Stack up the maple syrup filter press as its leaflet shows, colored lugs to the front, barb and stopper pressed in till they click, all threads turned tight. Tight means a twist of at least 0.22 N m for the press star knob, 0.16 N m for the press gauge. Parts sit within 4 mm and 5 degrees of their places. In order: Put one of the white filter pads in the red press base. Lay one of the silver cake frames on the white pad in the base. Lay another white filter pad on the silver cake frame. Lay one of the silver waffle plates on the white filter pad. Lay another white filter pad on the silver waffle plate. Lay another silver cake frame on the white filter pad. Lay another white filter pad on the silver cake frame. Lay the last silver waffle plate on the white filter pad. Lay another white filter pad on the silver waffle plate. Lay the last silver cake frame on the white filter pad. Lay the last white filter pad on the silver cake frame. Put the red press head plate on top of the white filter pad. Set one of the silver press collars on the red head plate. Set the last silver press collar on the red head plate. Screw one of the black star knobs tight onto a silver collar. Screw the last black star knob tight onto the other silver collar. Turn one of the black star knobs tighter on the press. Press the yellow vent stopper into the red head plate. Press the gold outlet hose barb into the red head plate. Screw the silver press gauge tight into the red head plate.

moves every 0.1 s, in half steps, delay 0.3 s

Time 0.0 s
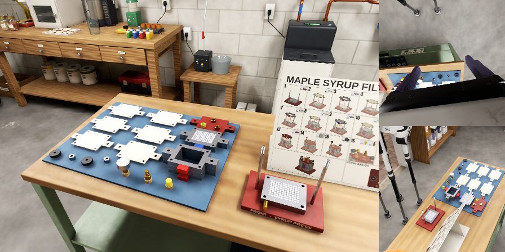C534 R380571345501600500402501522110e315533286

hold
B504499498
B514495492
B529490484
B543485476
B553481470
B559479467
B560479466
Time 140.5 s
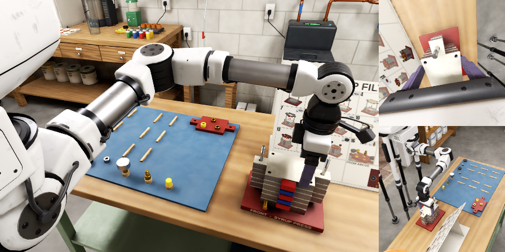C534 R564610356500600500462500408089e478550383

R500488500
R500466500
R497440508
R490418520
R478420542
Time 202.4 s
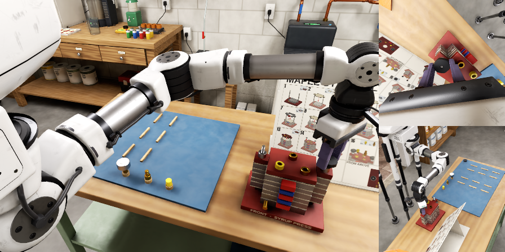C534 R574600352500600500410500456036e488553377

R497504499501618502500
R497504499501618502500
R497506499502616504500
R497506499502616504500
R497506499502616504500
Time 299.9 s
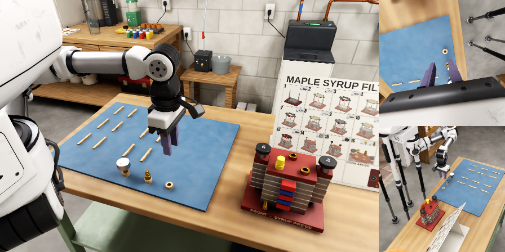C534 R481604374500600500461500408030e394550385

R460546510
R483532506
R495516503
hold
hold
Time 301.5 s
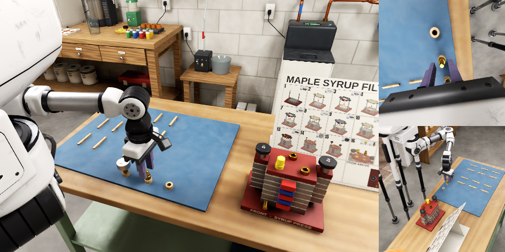C534 R464630379500600500461500408030e374566373

hold
R500500500500500500470
hold
hold
hold
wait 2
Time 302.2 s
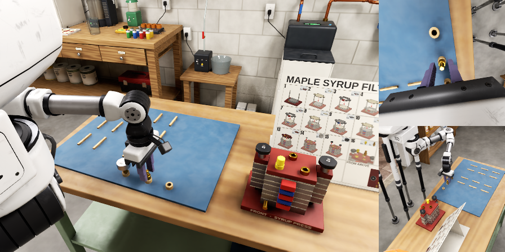C534 R464632379500600500461500408019e374567373

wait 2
R500482500
R502458499
R508428498
R519410493e517460512
R543408489
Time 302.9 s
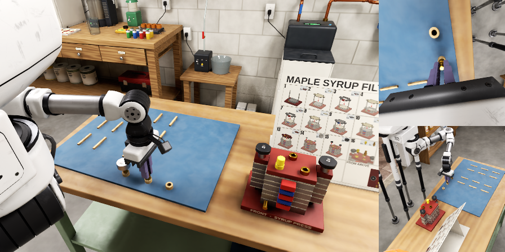C534 R464631379500600500462500408010e374566373

R567418482
R586430475
R593436472
R597442472
R597444472
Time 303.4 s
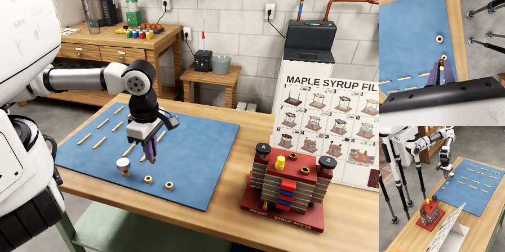C534 R471611376500600500462500408010e381556378

R597444472
R596444470
R599450471
R601458470
R605468469
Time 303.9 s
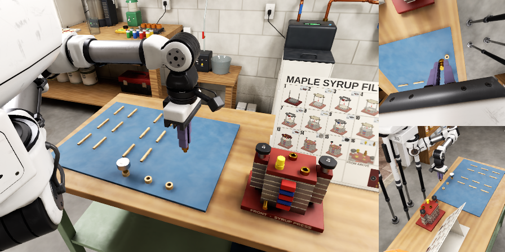C534 R497594369499600500462500408010e413541390

R606474468501500497500
R609482469
R609490469
R609496469
R609500469
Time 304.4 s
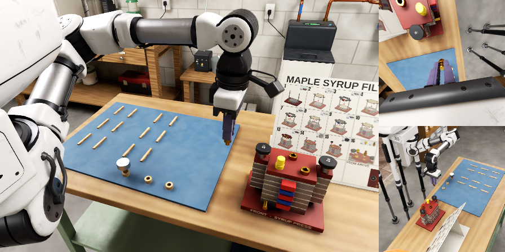C534 R520586362499600500462499408010e436535390

R604502471
R594504474
R574508479
R557514484
R536524492
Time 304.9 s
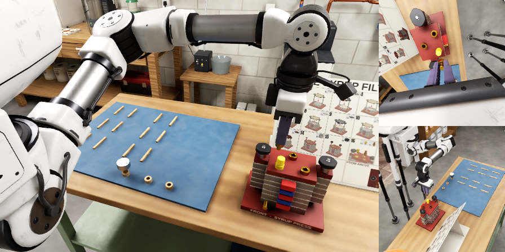C534 R548584354499600500462500408010e464534384

R522528496
R511520499
hold
R500500500
hold
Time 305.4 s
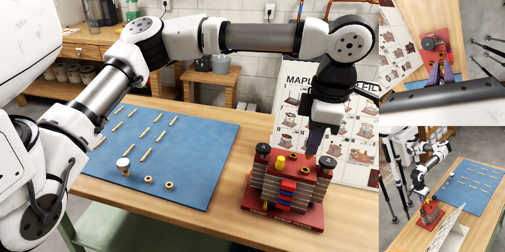C534 R561589350500600500462500408010e476536380

hold
R500516500
R500530500
R500534500
R500524500
R498516501
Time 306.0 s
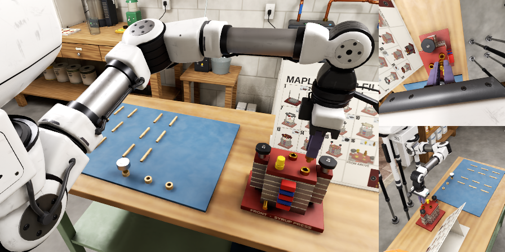C534 R561592350500600500462500408010e477538380

R500512500
R500510500
R500508500
hold
R500502500
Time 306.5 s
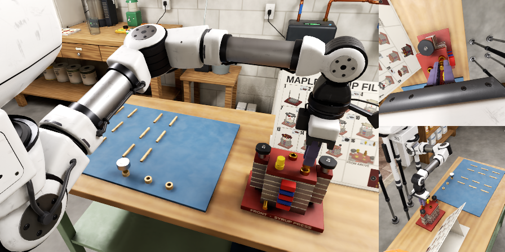C534 R561597350500600500462500408010e477540381

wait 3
R500502500
R500508500
R500510500
R500510500
R500512500
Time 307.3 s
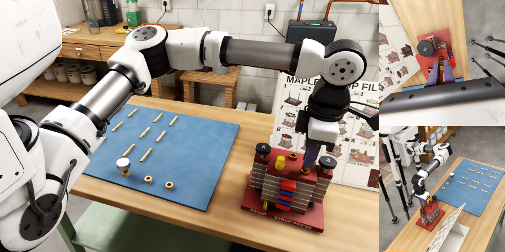C534 R561598350500600500462500408010e477541381

R500516500
R500520500
R500524500
R500528500
R500530500
hold
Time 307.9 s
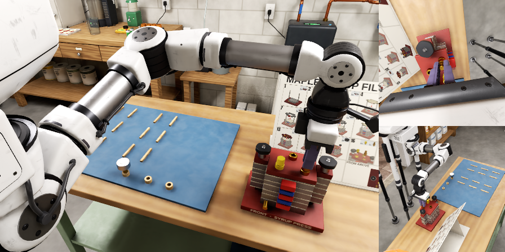C534 R561599350500600500462501408010e477541381

hold
R500520500
R500512500
R500504500
R500498500
R500496500
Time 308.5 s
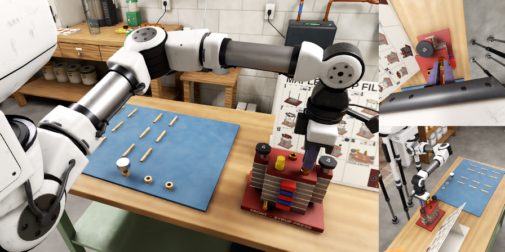C534 R561599350501600501462501408010e477541381

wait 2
R499496498500500500540
R500496500500500500540
R500496500500500500540
R500496500500500500540
R499500498500500500534
hold
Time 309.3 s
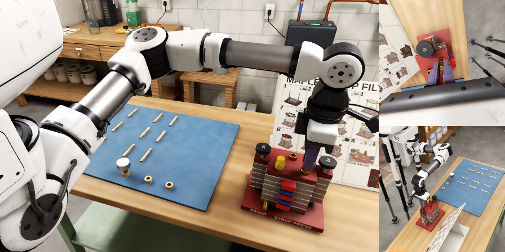C534 R561599350500600500462500408010e477541381

hold
hold
R498488501
R498466501
R479452508500492500500
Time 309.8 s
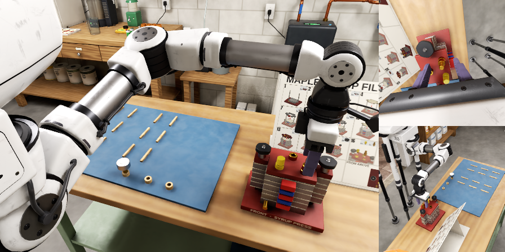C534 R561598350500600500462500408055e477541381

R444454517500474500500
R412470528500452500500e417480530
R398486532500434500500e403502539
R394500534498424501500e398510537
R393506535498420501500
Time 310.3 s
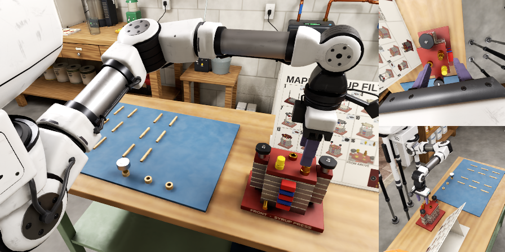C534 R557591352500600500468500405055e472536382

R390510534500420500500e389502521
R389512532500420500500e389512517
R392516533500420500500e387512509
R393518535498418501500
R393520535498418501500
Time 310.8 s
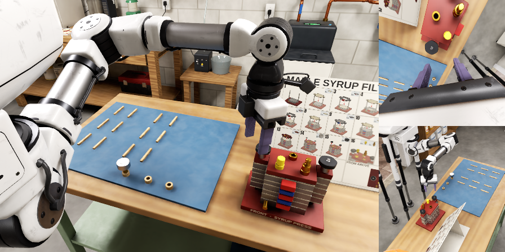C534 R530590360500600500530500405055e445536390

R394522532498420501500
R394526532501422502500e386516478
R394526532501420502500e390534477
R395526534500420500500e388528464
R395526534500420500500e389508448
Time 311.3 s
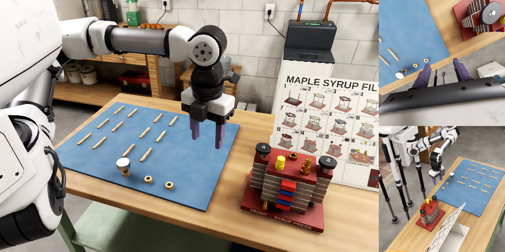C534 R503594368501600500585499447055e415536388

R394526532500420500500
R394526532500420500500
R394526532500420500500
R394526532498422501500
R399530530499432503500
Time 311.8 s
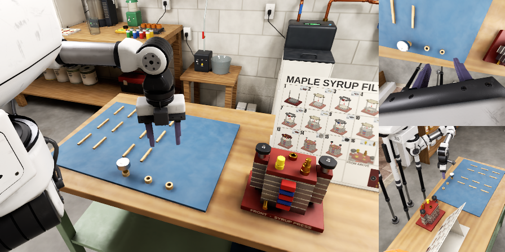C534 R477601376501600500599499514055e387541378

R405538529501452502500
R427544523501474502500e450528450
R454544515500490500500
R479532508
R495516503
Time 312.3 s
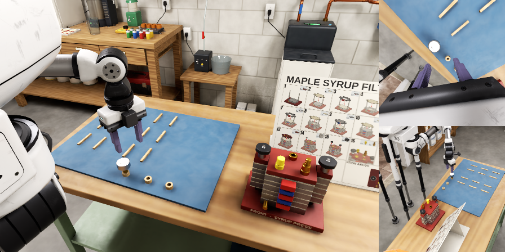C534 R451608384500600500573500569055e366542358

hold
hold
hold
R500520500
R499542498
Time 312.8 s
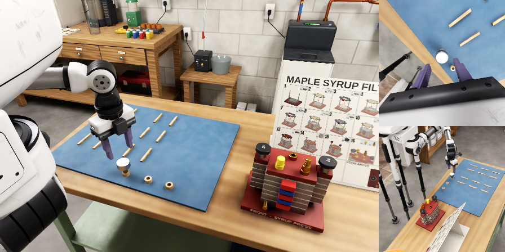C534 R445615386500600500570500572055e361546355

R499552498
R500546500
R500538500
R500532500
R500520500
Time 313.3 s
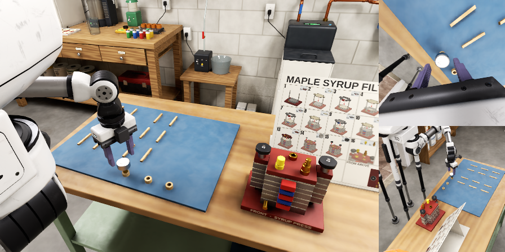C534 R445623386500600500570500572055e361549356

R500510500
hold
hold
hold
R500498500500500500470
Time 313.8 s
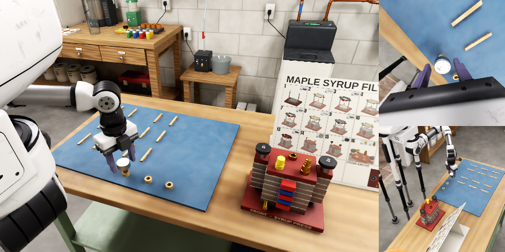C534 R445628386500600500570500572055e362552357

hold
R500500500
hold
hold
hold
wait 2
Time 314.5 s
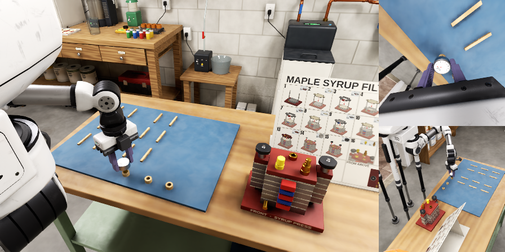C534 R445628386500600500570500572039e362552357

R500480500
R502454499
R510426498
R522410494
R549410490
R575420485
R593436483e569460563
